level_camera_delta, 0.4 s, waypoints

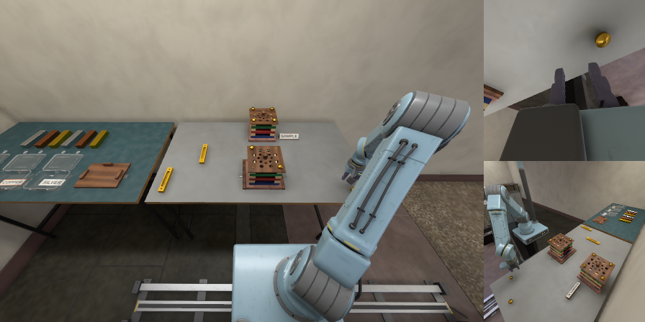R 493 630 449, -1 100 0, 93 1 -37, 33. Base. Camera 712, 0 75 66, 100 0 0

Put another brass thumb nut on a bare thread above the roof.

R552522483501470500500 B500500500
